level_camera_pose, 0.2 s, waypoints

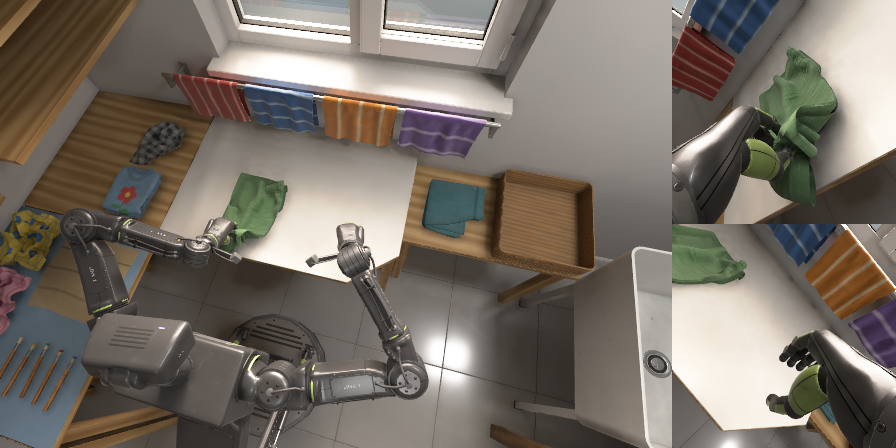R -36 951 329, -1 100 1, -9 -1 100, 50, tips 15 14 124, 21 79 125, 4 79 125, -12 80 122, -27 82 109. L -429 1030 399, -14 98 12, -25 8 -96, 0, tips 22 -47 119, 21 -66 124, 4 -48 126, -12 -47 122, -28 -86 110. Base. Camera 1887, -6 92 39, 100 7 0
R491738332499600501491499600050t500500500i500500500m500500500r500500500l500500500 L393757350486598512475508404000t500500500i500500500m500500500r500500500l500500500 B500500500

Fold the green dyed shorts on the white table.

Ri500501500m499501500 L392761346484599506474502403000t499477485i499519493m502514491l500499499
